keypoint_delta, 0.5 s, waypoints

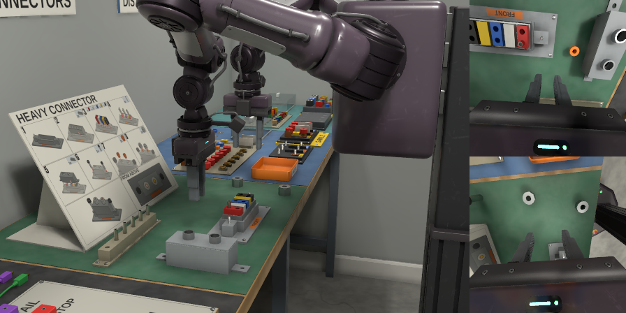R 30 332 1348, 0 100 0, 96 0 -29, 47. L -78 368 1078, 1 100 0, -29 0 -96, 21. Base. Camera 464, 0 26 97, 100 0 0

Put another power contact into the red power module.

R500500499500500501500500501 L349519421499501501499500501
